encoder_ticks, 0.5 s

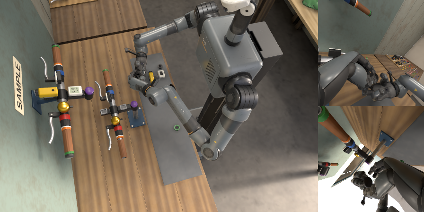R joints -13 39 -6 100 142 -72 77, 418 -169 1078, 15 65 74, 17 72 -67, 45, tips 17 16 124, 26 78 125, 6 77 124, -13 40 67. L joints 17 30 -55 122 24 -36 81, 426 -143 1104, -22 -86 -46, -97 24 0, 8, tips 17 -33 123, 24 -57 125, 6 -57 123, -14 -43 57. Torso joints 819. Base. Camera 521 539 2210, -13 -39 -91, -97 25 3
1896,2496,1982,3186,3661,1226,2924,45,17,16,124,26,78,125,6,77,124,-13,40,67,2241,2388,1418,3439,2316,1641,2970,8,17,-33,123,24,-57,125,6,-57,123,-14,-43,57,819,0,0,2048

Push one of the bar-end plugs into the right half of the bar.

1896,2498,1980,3208,3658,1244,2936,45,17,17,124,26,76,125,6,76,124,-13,40,66,2241,2388,1418,3439,2316,1641,2970,0,20,-48,118,23,-43,120,6,-52,121,-14,-43,57,819,0,0,2048
